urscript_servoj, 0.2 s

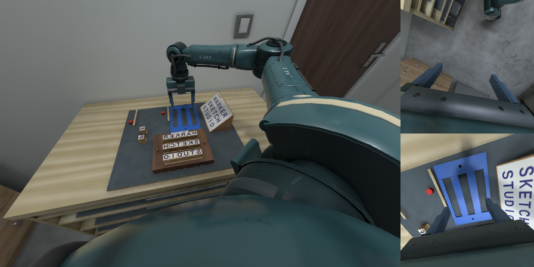R joints 101 59 -104 84 -84 86 61, 508 -382 86, 1 0 -100, -60 -80 -1, 82. L joints 97 89 -83 114 -84 102 -82, 349 431 147, 1 -1 -100, -95 30 -1, 110. Torso joints 364. Base. Head -46 46. Camera 85 -58 434, 48 -50 -72, -72 -69 0
servoj([1.7668, 1.0330, -1.8081, 1.4625, -1.4651, 1.5021, 1.0593]) # right
rq_move(66) # right
servoj([1.6975, 1.5569, -1.4448, 1.9868, -1.4654, 1.7856, -1.4326]) # left
rq_move(0) # left
set_torso([0.364])
set_base([0.000, 0.000, 0.0000])
set_head([-0.8059, 0.7982])

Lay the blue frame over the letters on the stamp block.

servoj([1.7572, 1.0327, -1.8102, 1.4630, -1.4699, 1.4909, 1.0569]) # right
set_head([-0.8038, 0.7980])
